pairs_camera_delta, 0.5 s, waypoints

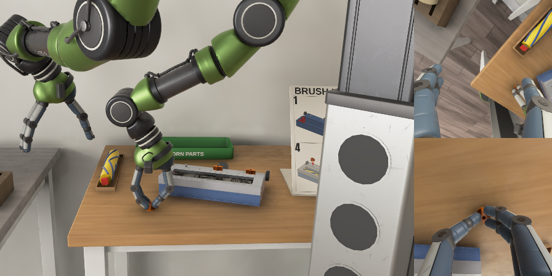R -133 150 1049, -10 95 29, -99 -9 -7, 4, tips 0 -11 145, 12 9 147, -12 9 146. L -336 2 1000, -3 96 29, 79 -16 59, 126, tips 0 75 145, 12 -74 147, -12 -74 147. Base. Camera 474, 3 -96 -29

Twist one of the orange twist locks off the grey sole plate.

R: position x=+0 y=+1 z=+0 rotation rx=+0.0 ry=+0.0 rz=+0.0 grip=+9 thumb thumb_x=+0 thumb_y=-5 thumb_z=+0 index index_x=+0 index_y=+5 index_z=-1 middle middle_x=+0 middle_y=+5 middle_z=+0 | L: position x=+0 y=+0 z=+0 | base forward=+0 left=+0 turn_left=+0.0
